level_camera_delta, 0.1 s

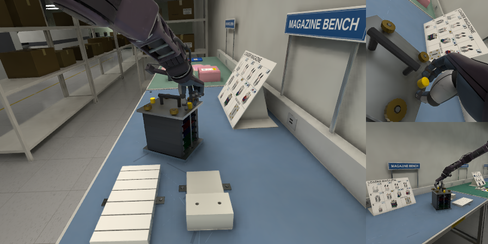R 7 235 623, 2 100 2, 50 -3 86, 28, tips 13 21 104, 20 63 105, 4 60 104, -8 34 55, -18 33 50. Base. Camera 415, -2 43 90, 100 6 0

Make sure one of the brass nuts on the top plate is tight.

R500500500t500498501i499497500m501500501r500500500l500500500 B500500500
